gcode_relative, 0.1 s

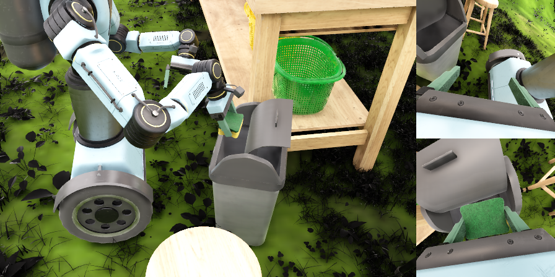R 454 -237 545, 38 -9 -92, -42 -90 -9, 77. L 318 59 500, -24 -80 -55, -97 16 19, 110. Camera 222 -1238 1360, 12 75 -65, 99 -15 1

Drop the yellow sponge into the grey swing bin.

T1 G91 G1 X4.9 Y13.2 Z-15.3 A0.1 B-0.3 C1.6 S75.9
